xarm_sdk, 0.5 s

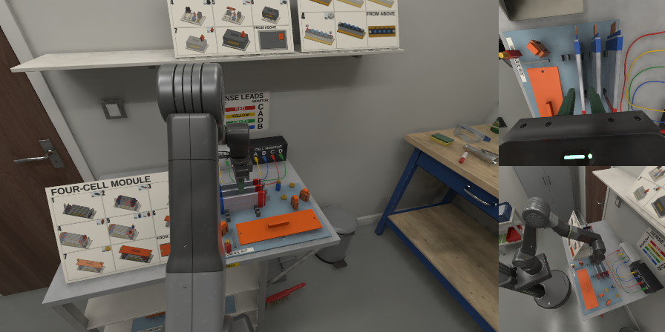R 547 -249 131, 0 0 -100, 99 -15 0, 26. Base. Camera -87 -34 711, 75 -30 -58, -37 -93 0
arm.set_servo_cartesian([547.4, -249.4, 131.2, -179.8, -0.1, 81.3])
arm.set_gripper_position(198)
base.move(0.0, 0.0, 0.0)

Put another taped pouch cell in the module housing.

arm.set_servo_cartesian([545.9, -249.6, 90.2, -179.8, -0.1, 81.3])
base.move(0.0, -0.1, 0.0)
